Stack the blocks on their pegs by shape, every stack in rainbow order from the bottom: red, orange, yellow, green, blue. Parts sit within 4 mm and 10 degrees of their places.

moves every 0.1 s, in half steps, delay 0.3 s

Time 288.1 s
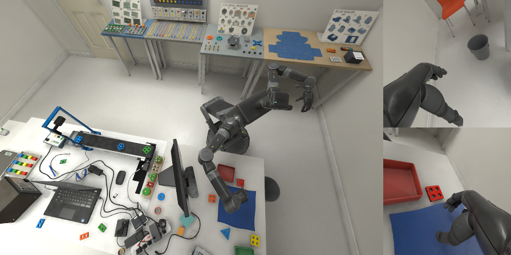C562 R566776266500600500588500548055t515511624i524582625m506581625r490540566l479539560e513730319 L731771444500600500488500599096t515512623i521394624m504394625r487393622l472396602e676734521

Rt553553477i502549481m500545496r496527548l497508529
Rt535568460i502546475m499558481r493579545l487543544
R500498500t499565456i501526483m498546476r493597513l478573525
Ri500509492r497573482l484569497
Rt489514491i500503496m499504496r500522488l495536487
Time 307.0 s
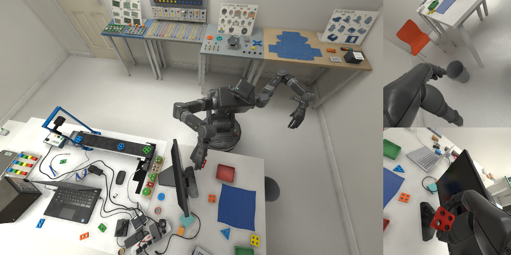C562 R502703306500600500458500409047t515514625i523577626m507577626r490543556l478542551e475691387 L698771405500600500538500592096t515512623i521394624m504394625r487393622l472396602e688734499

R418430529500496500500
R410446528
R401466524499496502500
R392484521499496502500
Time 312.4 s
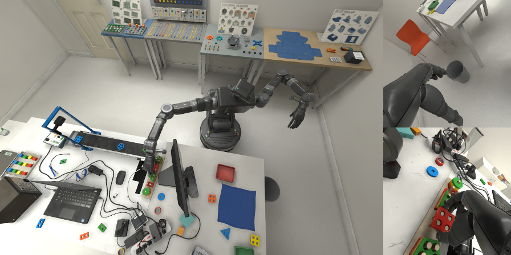C562 R419772313500600500477500403052t514512624i524579625m506579625r490543556l478542551e444732411 L697771405500600499538500592096t515512623i521394624m504394625r487393622l472396602e688734499

R502482501t501501500r500499503l500499503
R502466501i500501500r500498506l501498505
R502434501r500499504l501500503
R504406500502498501500r500500504l500500503
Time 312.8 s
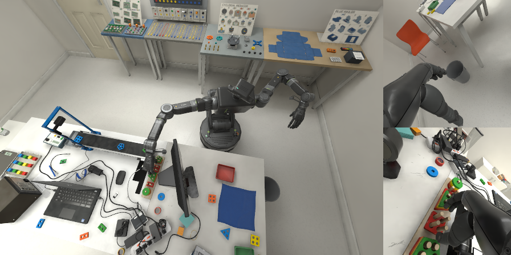C562 R419770313500600500477500403057t515510624i524582625m506582625r490542559l478540554e444732411 L697771405500600499538500592096t515512623i521394624m504394625r487393622l472396602e688734499

R509392499r500500502l500500502
R513388501r500500502
R516388502r500500502l500500501e518462475
R522390504499498502500r500500502l500500501
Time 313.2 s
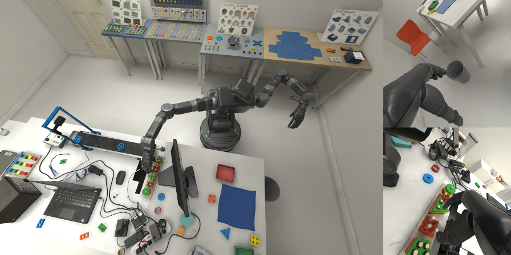C562 R420754313500600500477500403056t515511624i524582625m506582625r490541563l478540557e446726408 L697771405500600499538500592096t515512623i521394624m504394625r487393622l472396602e688734499

R526392504r500499501
R532392506500498500500r500499501
R540396507l501500501
R547400507
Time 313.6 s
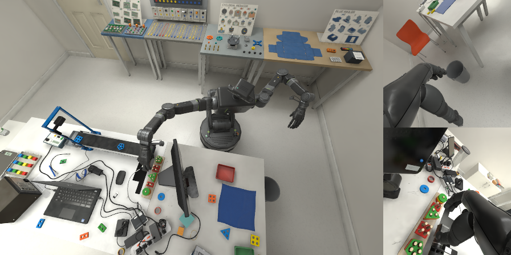C562 R424730313500600500478500402056t515511624i524582625m506582625r490541566l478540559e450717402 L697771405500600499538500592096t515512623i521394624m504394625r487393622l472396602e688734499

R557404507500498500500
R565410510
R573416511
R579424511502498501500
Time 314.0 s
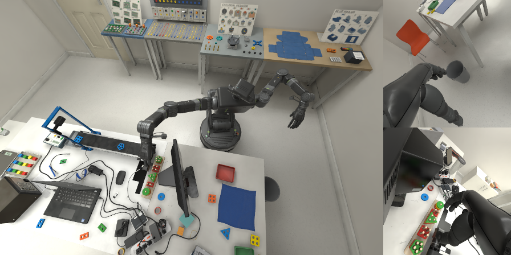C562 R434709314500600500479500402056t515511624i524582625m506582625r490540566l479540560e456705398 L697771405500600500538500592096t515512623i521394624m504394625r487393622l472396602e688734499

R587430512
R589440513500498500500e526472495
R594448512
R596454513500498500500
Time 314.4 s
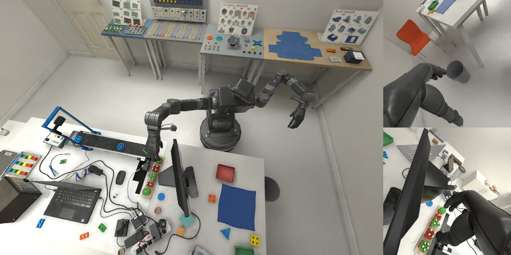C562 R453691317500600500480500402056t515511624i524582625m506582625r490540566l479540560e463695397 L698771405500600500538500592096t515512623i521394624m504394625r487393622l472396602e688734499

R593458514
R585466513
R565478510
R548484508
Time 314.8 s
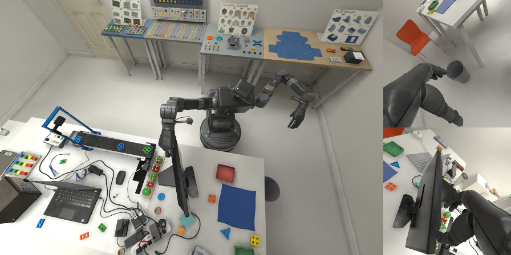C562 R471683319499600500482500402056t515511624i524582625m506582625r490540566l479540560e468690397 L698771405500600499538500592096t515512623i521394624m504394625r487393622l472396602e688734499

R524492505
hold
hold
hold
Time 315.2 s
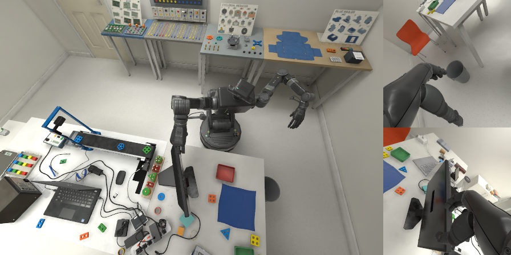C562 R482679321499600500481500402056t515511624i524582625m506582625r490540566l479540560e471687396 L698771405500600500538500592096t515512623i521394624m504394625r487393622l472396602e688734499

hold
hold
R497500501
hold
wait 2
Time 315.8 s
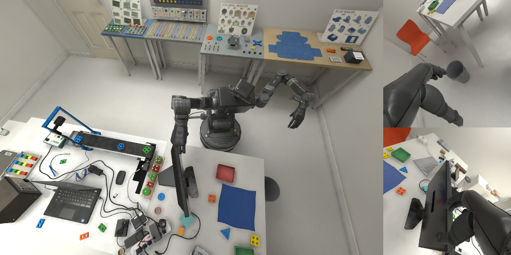C562 R482680321500600500482500402056t515511624i524582625m506582625r490540566l479540560e471687396 L698771405500600499538500592096t515512623i521394624m504394625r487393622l472396602e688734499

B502503500
B509513500
B518527500
B525538500
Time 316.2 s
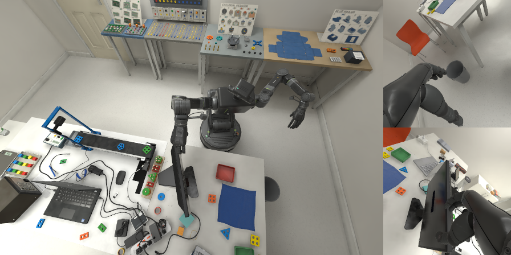C562 R481680321500600500482500402056t515511624i524582625m506582625r490540566l479540560e472687396 L698771405500600499538500592096t515512623i521394624m504394625r487393622l472396602e688734499

B529544500
B529543500
B524536500
B517525500
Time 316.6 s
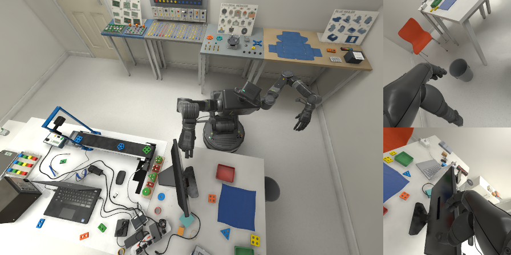C562 R497680311499600500482500402056t515511624i524582625m506582625r490540566l479540560e487687387 L713771396500600499538500592096t515512623i521394624m504394625r487393622l472396602e704734490

B508511500
hold
hold
hold
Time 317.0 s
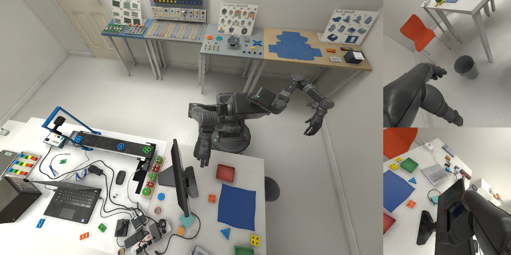C562 R510680304499600500482500402056t515511624i524582625m506582625r490540566l479540560e498687380 L725771388500600500538500592096t515512623i521394624m504394625r487393622l472396602e715734483

hold
hold
hold
hold
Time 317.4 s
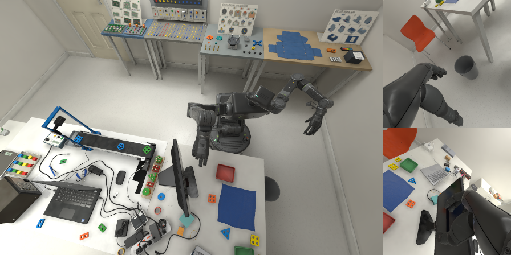C562 R508680304500600500482500402056t515511624i524582625m506582625r490540566l479540560e498687380 L724771389500600499538500592096t515512623i521394624m504394625r487393622l472396602e715734483

R501522492t500498500i500502500m500502500
R509548478t500496500i500504500m500505500
R512574464i500504500m500504500
R514588456499498497500
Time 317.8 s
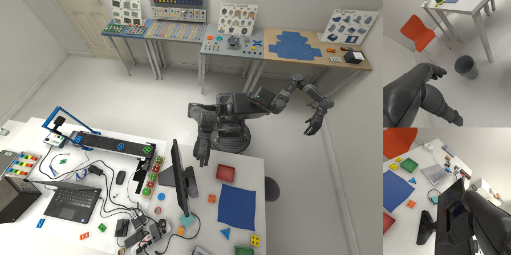C562 R508681304500600500482500402057t515511624i524583625m506583625r490540566l479540560e497688380 L724771389500600499538501592096t515512623i521394624m504394625r487393622l472396602e715734483

R515596454
R515596454
R517598455500498500500e484542481
R517598455e487542478
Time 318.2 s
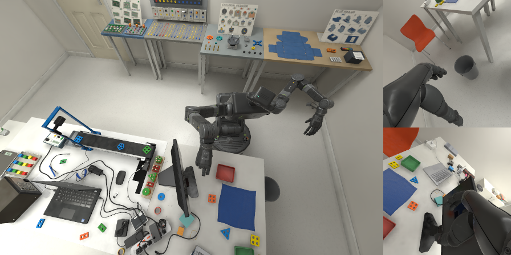C562 R512700295500600500482500402064t515507624i524587625m506587625r490540566l479540560e491696378 L724771389500600500538500592096t515512623i521394624m504394625r487393622l472396602e715734483

R518598453
R515596454498498499500
R514600456
R514598456500498500500
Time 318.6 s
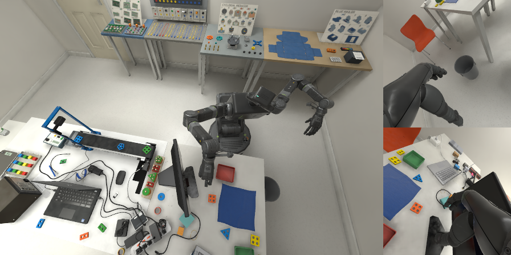C562 R515721284500600500483500401064t515507624i524587625m506587625r490540566l479540560e489704374 L724771389500600499538500592096t515512623i521394624m504394625r487393622l472396602e715734483

R517596455
R517596455e510534469
R514598456498498499500e510538468
R514596456e513538466
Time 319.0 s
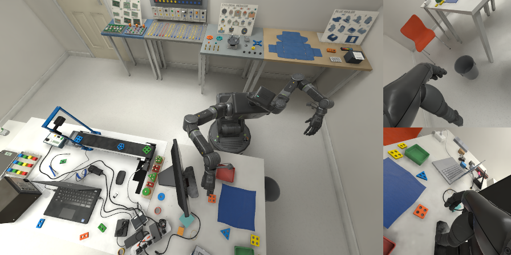C562 R519743274500600501485501401064t515507624i524587625m506587625r490540566l479540560e490710368 L724771389500600500538500592096t515512623i521394624m504394625r487393622l472396602e715734483

R515590461
R514580464
R510560474
R506544483
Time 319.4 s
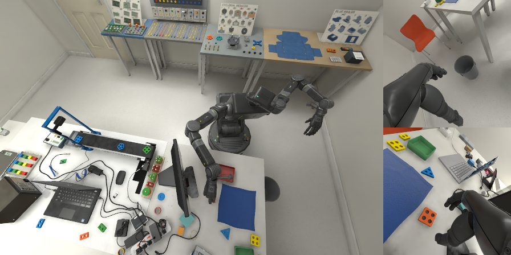C562 R522764265500600501486501401064t515507624i524587625m506587625r490540566l479540560e493718361 L724771388500600500538500592096t515512623i521394624m504394625r487393622l472396602e715734483

R504522491
hold
R499496502
hold
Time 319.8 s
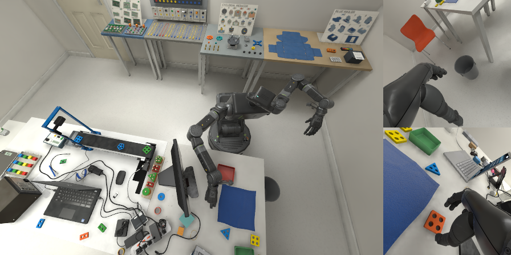C562 R524774260500600500486500401064t515507624i524587625m506587625r490540566l479540560e496722357 L724771389500600500538500592096t515512623i521394624m504394625r487393622l472396602e715734483

hold
hold
R500496500
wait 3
R499512502500498500500
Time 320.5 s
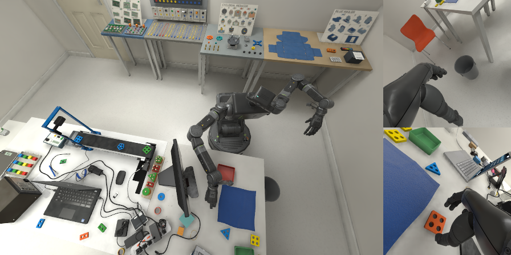C562 R524774260500600500486500401064t515507624i524587625m506587625r490540566l479540560e496722357 L724771389500600500538500592096t515512623i521394624m504394625r487393622l472396602e715734483

R499528502
R499538502
R499538502
R499532502
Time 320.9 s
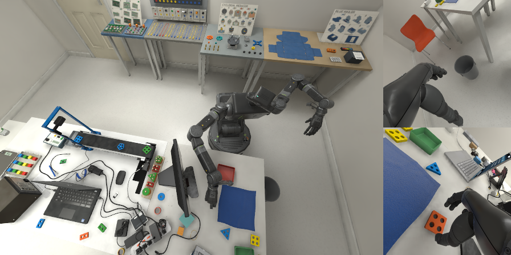C562 R524777260500600500487500401064t515507624i524587625m506587625r490540566l479540560e496723357 L724771389500600500538500592096t515512623i521394624m504394625r487393622l472396602e715734483

R499522504
R499512502
R499506502
hold
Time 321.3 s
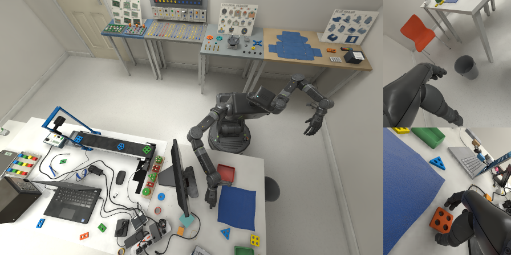C562 R524784260500600500487500401064t515507624i524587625m506587625r490540566l479540560e496725356 L724771389500600500538500592096t515512623i521394624m504394625r487393622l472396602e715734483

hold
Rt500503500i500497500m500497500
R499498502499500502500t500509500i500492500m500492500
Rt500512500i500488500m500488500
R499498502500500500500t500511500i500488500m500488500
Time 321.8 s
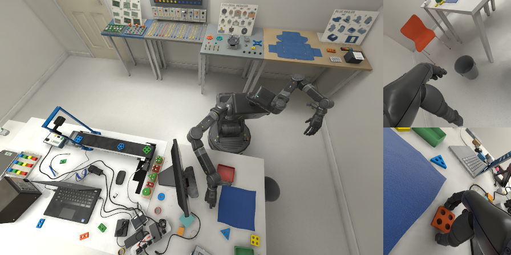C562 R524785260500600500487500401061t515509624i524585625m506585625r490540566l479540560e496725356 L724771389500600500538500592096t515512623i521394624m504394625r487393622l472396602e715734483

Rt500503500i500499500m500499500
Rt501510499i499499500m500499499r500500497l500500498
Rt501517497i499496499m500497498
Ri499494499m500494498r500500497l501500497
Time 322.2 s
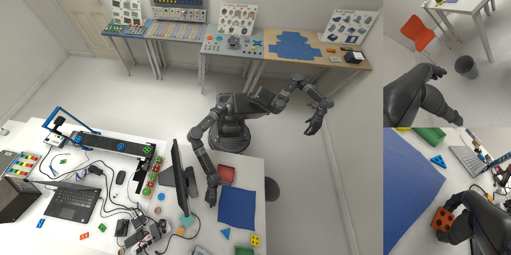C562 R524785260500600500487500401049t515513625i524577626m506577626r490540566l479540560e496725356 L724771389500600500538500592096t515512623i521394624m504394625r487393622l472396602e715734483

Rt501516497i499490498m500490498r500500497
Rr500500497l501500498
Rr500500497l500500498
Rm500492498r500500497l500500498
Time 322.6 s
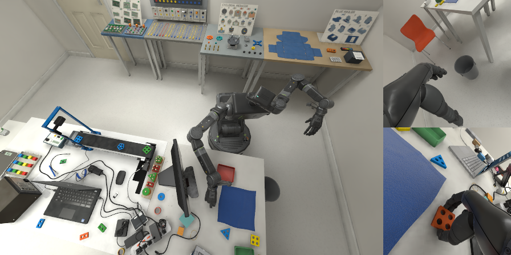C562 R524785260500600500487500401048t515516624i523579625m506579625r490540563l479540556e496725356 L724771389500600500538500592096t515512623i521394624m504394625r487393622l472396602e715734483

R499494502
R499482502i500492499r500501497l500501498
R503468503
R519456518e495488509
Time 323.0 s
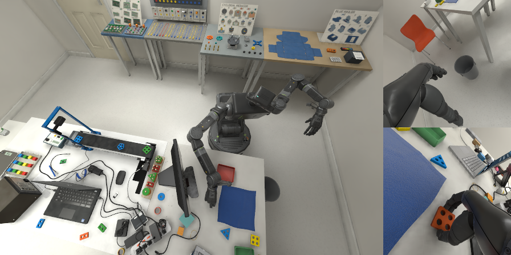C562 R524785260500600500487500401047t515515624i523578625m506578625r490540559l479540554e496725356 L724771389500600500538500592096t515512623i521394624m504394625r487393622l472396602e715734483

R538450536501498498500r499501499l500501498
R554448550501496498500
R563452558500496500500
R568452562500496500500r500502499
